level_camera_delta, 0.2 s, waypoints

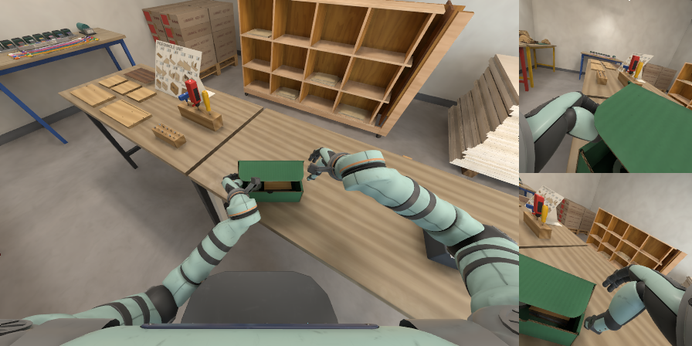R 157 402 340, -30 93 21, 26 -14 96, 56, tips 12 5 104, 17 73 105, 3 73 105. L -74 502 381, 31 53 79, 93 0 -37, 1, tips 10 -34 104, 17 -48 106, 4 -47 105. Base. Head 0 49. Camera 609, 0 78 62, 100 0 0

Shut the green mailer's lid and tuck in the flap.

R420490520486470471499t500500500i500500500m500500500 L500501500501501500499t501492497i500509496m500501500 B500500500
